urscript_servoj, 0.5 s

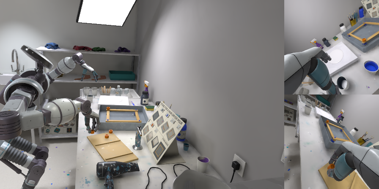R joints 104 92 -66 135 92 -53 -2, 536 -325 868, 0 0 -100, 72 70 0, 18, tips 22 38 153, 29 77 154, 5 78 154. L joints 47 78 25 124 85 -92 21, 563 463 1047, 0 1 -100, -99 17 0, 119, tips 21 14 152, 30 -130 154, 6 -130 154. Torso joints 274. Base. Camera 423 -1787 1560, 29 92 -27, 96 -28 8
servoj([1.8087, 1.6132, -1.1605, 2.3479, 1.6137, -0.9224, -0.0411]) # right
rq_move(216) # right
set_thumb([0.022, 0.038, 0.153]) # right
set_index([0.029, 0.077, 0.154]) # right
set_middle([0.005, 0.078, 0.154]) # right
servoj([0.8189, 1.3552, 0.4396, 2.1706, 1.4812, -1.6099, 0.3645]) # left
rq_move(0) # left
set_thumb([0.021, 0.014, 0.152]) # left
set_index([0.030, -0.130, 0.154]) # left
set_middle([0.006, -0.130, 0.154]) # left
set_torso([0.274])
set_base([0.000, 0.000, 0.0000])

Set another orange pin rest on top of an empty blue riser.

servoj([1.9487, 1.3396, -1.1795, 2.2858, 1.5046, -1.0810, 0.1872]) # right
rq_move(248) # right
set_thumb([0.023, 0.052, 0.149]) # right
set_index([0.029, 0.067, 0.152]) # right
set_middle([0.006, 0.072, 0.152]) # right
servoj([0.8161, 1.3512, 0.4392, 2.1713, 1.4775, -1.6099, 0.3634]) # left
set_torso([0.276])
set_base([0.000, 0.000, 0.0004])
